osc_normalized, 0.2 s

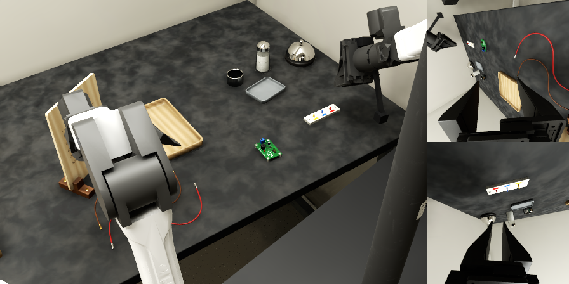R 362 -415 95, 76 -14 -63, 36 90 23, 20. L 406 73 140, 12 -78 -62, 8 63 -77, 75. Camera -258 489 903, 57 -46 -68, -66 -75 -4

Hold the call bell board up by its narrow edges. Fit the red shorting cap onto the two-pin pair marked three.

[0.012, -0.006, -0.082, -0.235, -0.027, 0.175, 0.46, 0.013, -0.269, -0.084, 0.067, -0.260, -0.321, -1.00]
